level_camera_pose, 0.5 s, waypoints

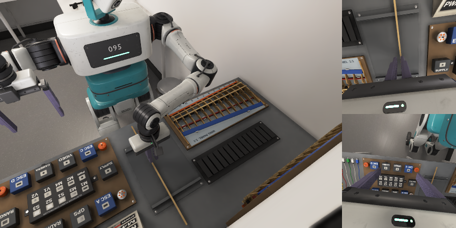R -425 483 374, 0 100 0, 88 0 47, 128. L -65 676 339, 0 100 1, -85 1 -53, 13. Base. Camera 1535, 1 77 64, 100 -1 0
R394621343500600500588500547128 L484669335500600501415501447013 B500500500

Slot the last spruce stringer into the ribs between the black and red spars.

R394621344500600500588500547128 L483671333500600500414500449013
